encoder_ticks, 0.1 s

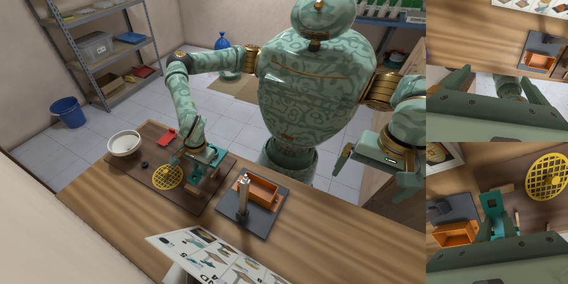R joints 120 30 -109 88 -105 95 22, 579 -160 130, 0 0 -100, 7 -100 -1, 23. L joints 148 51 -112 105 159 -119 91, 481 263 301, 0 0 -100, 0 -100 0, 110. Torso joints 196. Base. Camera 869 160 719, -52 -45 -72, -60 80 -7
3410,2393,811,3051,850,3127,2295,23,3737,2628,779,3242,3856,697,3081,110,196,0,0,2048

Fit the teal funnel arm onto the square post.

3463,2334,822,3021,888,3180,2297,16,3737,2629,779,3243,3856,697,3080,110,196,0,0,2048
